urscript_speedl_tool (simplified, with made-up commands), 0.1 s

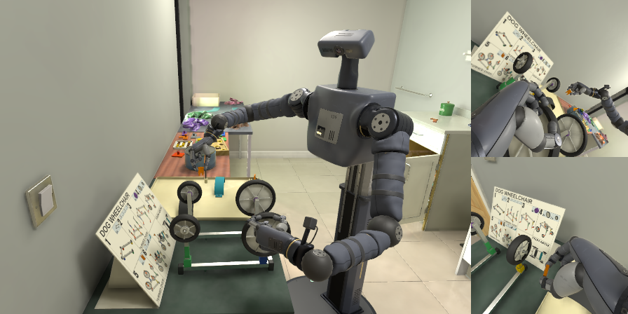R -136 478 1162, 14 84 -52, -96 0 -27, 8, tips 15 31 124, 16 63 125, 7 45 63, -10 43 56, -22 42 51. L 98 479 797, 2 -1 100, 100 -1 -2, 19, tips 17 -23 106, 17 -70 108, 6 -44 75, -10 -41 66, -22 -39 60. Base. Camera 1523, 0 35 94, 100 -1 0

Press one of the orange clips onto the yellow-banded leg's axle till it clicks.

right: speedl(in_tool([0.122, 0.119, 0.000, -0.31, 0.01, 0.51]), a=5)
right: rq_move(255)
right: set_thumb([0.000, 0.000, 0.000])
right: set_index([0.000, 0.000, 0.000])
right: set_middle([0.000, 0.000, 0.000])
right: set_ring([0.000, 0.000, 0.000])
right: set_little([0.000, 0.000, 0.000])
left: speedl(in_tool([0.000, 0.000, 0.000, 0.00, 0.00, 0.00]), a=5)
left: rq_move(204)
left: set_thumb([0.000, 0.000, 0.000])
left: set_index([0.000, 0.000, 0.000])
left: set_middle([0.000, 0.000, 0.000])
left: set_ring([0.000, 0.000, 0.000])
left: set_little([0.000, 0.000, 0.000])
set_base([0.000, 0.000, 0.00])
